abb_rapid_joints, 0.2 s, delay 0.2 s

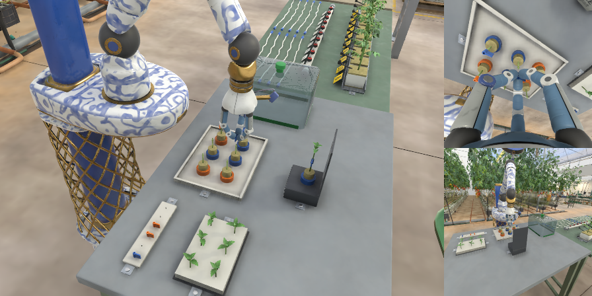R joints -19 24 -25 121 15 38 68, 441 -20 110, -1 -1 -100, 10 -100 1, 3, tips 0 -9 146, 9 5 146, -8 5 146. Torso joints 589. Base. Camera 726 -745 719, -32 69 -65, 90 43 3
MoveAbsJ [-18.9,23.8,-25.0,121.2,15.0,38.4,68.3], vmax, fine, tool0;
g_MoveTo 2.8;
Set_thumb [0.0,-8.7,146.4];
Set_index [8.8,4.8,146.0];
Set_middle [-8.4,4.6,146.5];
Set_torso [589.4];
Set_base [0.0,0.0,0.0];

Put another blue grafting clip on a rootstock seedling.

MoveAbsJ [-18.6,24.1,-24.8,121.4,15.5,37.8,68.3], vmax, fine, tool0;
g_MoveTo 0.1;
Set_thumb [0.0,-4.2,144.3];
Set_index [3.3,1.4,143.2];
Set_middle [-2.3,2.6,143.5];
Set_base [0.1,0.1,0.0];
